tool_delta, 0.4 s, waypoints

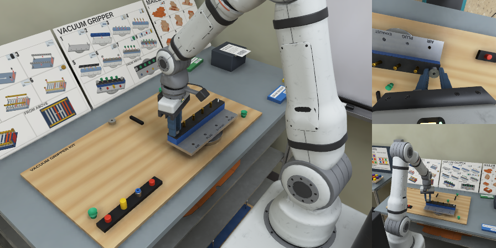R -29 592 764, 0 100 0, -41 0 -91, 24. Base. Camera 680, 0 60 80, 100 -1 0

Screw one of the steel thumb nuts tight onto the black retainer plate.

R500500499501500608476 B500500500
